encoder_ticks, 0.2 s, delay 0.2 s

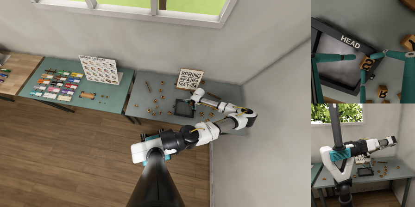R joints 71 90 -107 120 68 -60 153, 347 -498 8, 0 -2 -100, -43 -90 2, 47, tips 0 -30 173, 26 14 173, -27 14 173. Torso joints 465. Base. Camera 31 -25 1124, 35 -8 -93, -24 -97 -1
2851,3069,827,3415,2821,1370,3784,47,0,-30,173,26,14,173,-27,14,173,465,0,0,2048

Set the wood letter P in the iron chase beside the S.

2868,3121,860,3467,2845,1324,3745,58,0,-35,180,31,18,180,-30,18,180,465,0,0,2048
